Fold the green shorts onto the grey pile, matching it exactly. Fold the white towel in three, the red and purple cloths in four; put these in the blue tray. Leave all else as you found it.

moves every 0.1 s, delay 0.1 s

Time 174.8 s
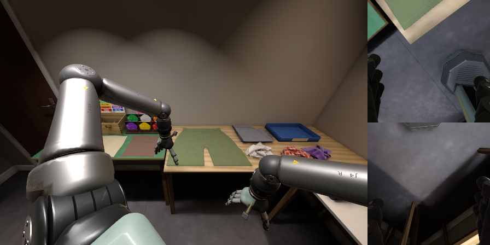C532 R568648307500600500425500567126t500425645i523574647m500574647r477574647e600531255 L475636378500600500581499441126t500576645i523426647m500426647r477426647e424521341 E542532

R523497464 L501500493501483500500
R523497464e521492475 L500501494500482500500
R523497465 L499501494500482500500
R522497465e525502469 L500501494500483500500
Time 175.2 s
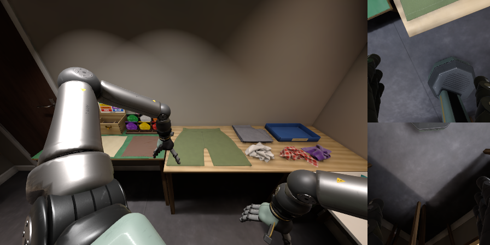C532 R578647293500600500425500566126t500425645i523574647m500574647r477574647e610528243 L475637376500600500594500465126t500576645i523426647m500426647r477426647e421523342 E542532

R523498464e527508466 L500501493500483500500
R523498465e526511464 L501500493500483501500
R523498465e523509463 L501499493500483500500
R523498464e520508462 L500500494500483500500
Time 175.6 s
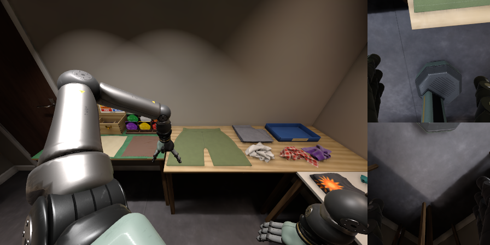C532 R588646278499600500425499566126t500425645i523574647m500574647r477574647e621531227 L475638374500600500600500490126t500576645i523426647m500426647r477426647e420525342 E542532

R523497465e519510459 L500501494500483500500
R523497465e517513457 L499501493500483500500
R523498465e515515455 L500501493500483500500
R522498465e511512456 L501500494501483500500
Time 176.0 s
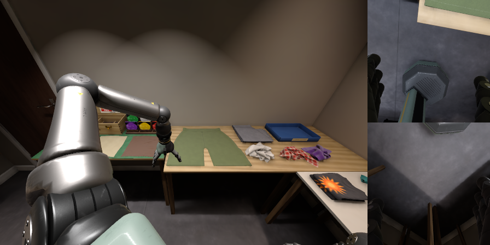C532 R598645263500600500425500566126t500425645i523574647m500574647r477574647e629536207 L475639372500600500599500516126t500576645i523426647m500426647r477426647e418527342 E542532

R523498465e508512454 L501501494501483500500
R523497465e505513453 L500500494500483500500
R523497464 L499500493500483500500
R523498464 L500501493500483500500
